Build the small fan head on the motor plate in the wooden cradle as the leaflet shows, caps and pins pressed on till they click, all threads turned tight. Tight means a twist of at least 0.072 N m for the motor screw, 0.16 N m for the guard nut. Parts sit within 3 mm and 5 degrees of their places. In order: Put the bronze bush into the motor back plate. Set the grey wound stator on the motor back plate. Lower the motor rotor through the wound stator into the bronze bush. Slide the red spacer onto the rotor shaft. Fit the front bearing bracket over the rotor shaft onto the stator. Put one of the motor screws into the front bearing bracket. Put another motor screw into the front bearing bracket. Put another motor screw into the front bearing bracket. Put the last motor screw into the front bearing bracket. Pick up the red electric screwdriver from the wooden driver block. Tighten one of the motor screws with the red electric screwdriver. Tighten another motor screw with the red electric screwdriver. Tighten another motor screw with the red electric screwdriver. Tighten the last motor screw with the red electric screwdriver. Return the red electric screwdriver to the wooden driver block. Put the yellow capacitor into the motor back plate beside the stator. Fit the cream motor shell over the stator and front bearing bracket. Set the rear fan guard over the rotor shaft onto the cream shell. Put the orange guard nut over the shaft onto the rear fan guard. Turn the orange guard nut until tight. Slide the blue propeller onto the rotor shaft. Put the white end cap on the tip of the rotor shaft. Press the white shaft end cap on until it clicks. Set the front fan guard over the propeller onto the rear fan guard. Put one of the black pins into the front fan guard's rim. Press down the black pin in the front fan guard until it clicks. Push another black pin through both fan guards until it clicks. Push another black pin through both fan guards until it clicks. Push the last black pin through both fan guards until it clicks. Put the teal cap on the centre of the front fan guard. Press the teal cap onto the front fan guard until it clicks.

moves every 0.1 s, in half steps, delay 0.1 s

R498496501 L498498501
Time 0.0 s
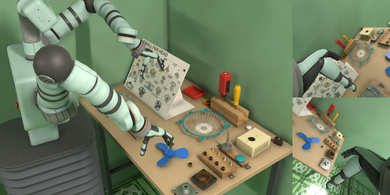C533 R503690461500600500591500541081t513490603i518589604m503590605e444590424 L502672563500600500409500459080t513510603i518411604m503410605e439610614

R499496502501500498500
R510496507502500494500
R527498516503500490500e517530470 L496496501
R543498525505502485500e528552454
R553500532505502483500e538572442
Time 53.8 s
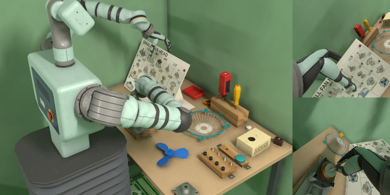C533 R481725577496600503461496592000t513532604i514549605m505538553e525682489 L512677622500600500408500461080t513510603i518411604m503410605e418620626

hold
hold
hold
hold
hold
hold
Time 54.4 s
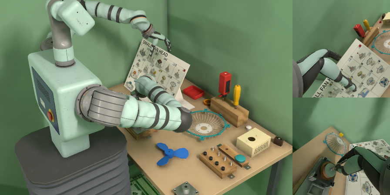C533 R481725577496600503462496592000t514531604i514548605m505538553e525682489 L512677622501600500408500461080t513510603i518411604m503410605e418620626

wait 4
R499494496
R499490496
hold
hold
hold
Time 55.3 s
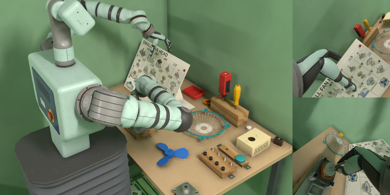C533 R481725576496600503462496592000t514530604i514548605m505538553e525682489 L512677622500600500408500461080t513510603i518411604m503410605e418620626

Rt501511496
hold
hold
hold
hold
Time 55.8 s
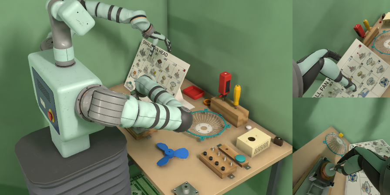C533 R481725576496600503462496592000t514530604i514548605m505538553e525682489 L512677622501600500408500461080t513510603i518411604m503410605e418620626

R500494500496500499500
R500496500
R498498499
R499500498
R499502496
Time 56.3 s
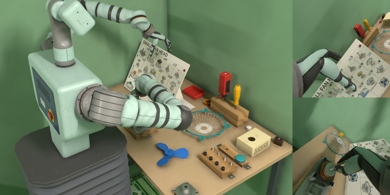C533 R481725577497600501461498592000t514530604i514548605m505538553e525681490 L512677622501600500408500461080t513510603i518411604m503410605e418620626

R499502496
R499504498
R499504498
R501502498
R501500498
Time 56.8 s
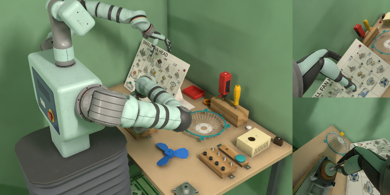C533 R480727577497600501461498592000t514530604i514548605m505538553e524682490 L512677622501600500408500461080t513510603i518411604m503410605e418620626

R499500498
R499500498
R499500498
R499502498
R499506496
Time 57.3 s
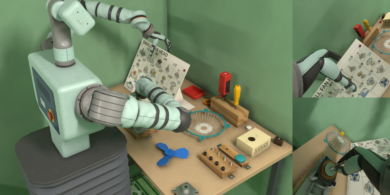C533 R481728577497600501462498592000t514530604i514548605m505538553e524683489 L512677622501600500408500461080t513510603i518411604m503410605e418620626

R499506496
R499502498
R499500498
R499500498
hold
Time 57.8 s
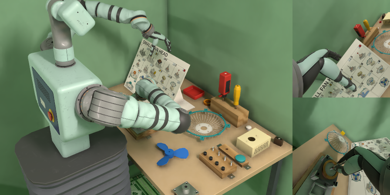C533 R481730577497600501461498592000t514530604i514548605m505538553e523684489 L512677622501600500408500461080t513510603i518411604m503410605e418620626

hold
hold
hold
R499498496t501505498i501494498
Rt501500500i500499500
R501496498t500499500i500501500
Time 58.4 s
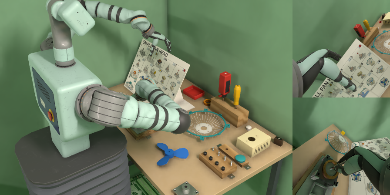C533 R480731577497600501461498592000t514530604i515548605m505538553e523684489 L512677622501600500408500461080t513510603i518411604m503410605e418620626

R501496498t500499500i500502500
Rt500498500i500502500
Rt500497500i500503500
Rt500495500i499505500m500499503
Rm500500505
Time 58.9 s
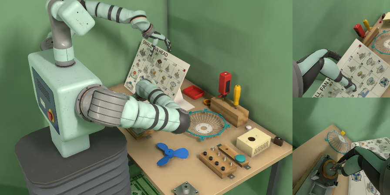C533 R481730577497600501461498592005t514527604i514551605m505538553e523684489 L512677622501600500408500461080t513510603i518411604m503410605e418620626

Rt499497500m500500505
Rm500500504
Ri499501500m500500502
Rm500500502
Rm500500502
hold
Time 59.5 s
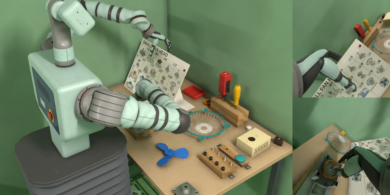C533 R481730577497600501461498592011t513523604i513556605m505537561e523684489 L512677622501600500408500461080t513510603i518411604m503410605e418620626

Rm500500502
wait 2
R499468498
R499438498
R499426498m500499501
R499430496
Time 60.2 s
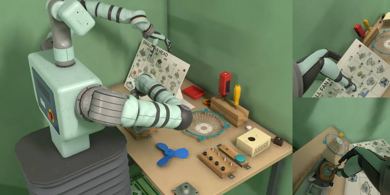C533 R480720577497600501462498592011t513523604i513556605m505537562e526678491 L512677622501600500408500461080t513510603i518411604m503410605e418620626

R499454496
hold
R501496498
hold
hold
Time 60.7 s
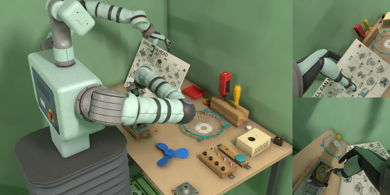C533 R481715577497600501462498592010t513523604i513556605m505536563e528675491 L512677622500600500408500461080t513510603i518411604m503410605e418620626

R499496498
Re501504502 L499494498e502504501
Re505508504 Le502508501
Re507508504 Le502512501
Re508508507 Le502514501
R501494498e510510507 L499494496e500516500
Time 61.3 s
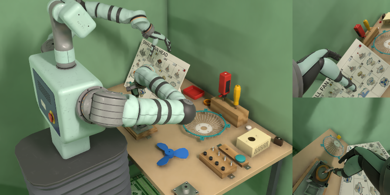C533 R480714577497600501461498592010t513523604i513556605m505536563e529677492 L512676622501600500408501461080t513510603i518411604m503410605e418622627

Re512514510 Le499520502
Re514514510 Le499522502
Re515514513 Le501522502
Re515516513 Le501526502
R499494496e517516513 Le501528502
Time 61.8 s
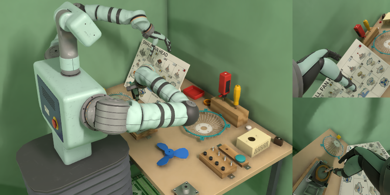C533 R481714577497600501462498592010t513523604i513556605m505536563e533681495 L512676622501600500408501461080t513510603i518411604m503410605e417628627

Re516516515 Le503528503
Re516518515 Le503530503
Re516516517 Le503530503
Re516516517 Le505532504
Re516516517 Le505532504
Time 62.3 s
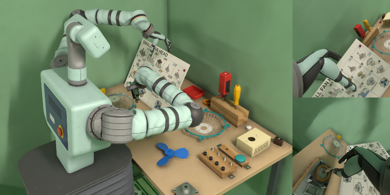C533 R481714577497600501462498592010t513523604i513556605m505536563e537684498 L512676622501600500408501461080t513510603i518411604m503410605e417634628

R499496498e516514517 L499494498e507532504
Re516514517 Le509534505
Re514516517 Le509534505
Re514516517 Le510534503
Re513516519 L499498496e512534503
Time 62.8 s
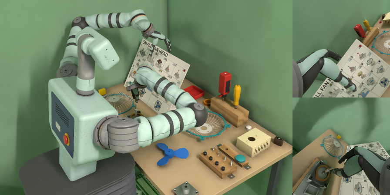C533 R481714577497600501462498592010t513523604i513556605m505536563e542689504 L512676622501600500408501461080t513510603i518411604m503410605e418645629

R499498498e513516519 Le513536504
Re514514517 Le513534504
Re511512514 Le513530504
R499498498e507512511 Le512522503
Re507510506 L499498496e510516503
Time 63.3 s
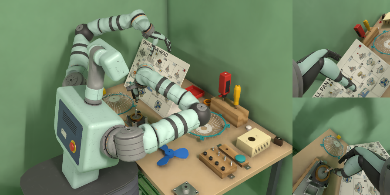C533 R481714577497600501462498592010t513523604i513556605m505536563e545692509 L512676622501600500408501461080t513510603i518411604m503410605e421653630

Re505510504 L499500496e510514503
R501500496 Le506510502
hold
hold
R499498498
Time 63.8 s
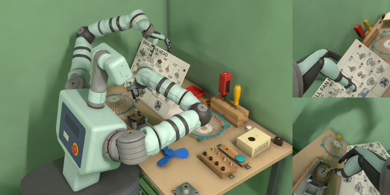C533 R481714577497600501461498592010t513523604i513556605m505536563e545692510 L512676622501600500408501461080t513510603i518411604m503410605e421655630

hold
hold
R503500497
R523502492500508500500t500495500i500505500
R548504487499520502500
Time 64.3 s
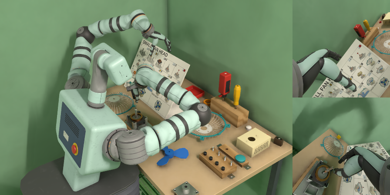C533 R481714577497600501461498592010t513523604i513556605m505536563e545692509 L512676622501600500408501461080t513510603i518411604m503410605e421655630

R578508481501532502500
R605512477501542502500
R618512474499548502500
R620514475500548500500
R618514474500548500500e521512429
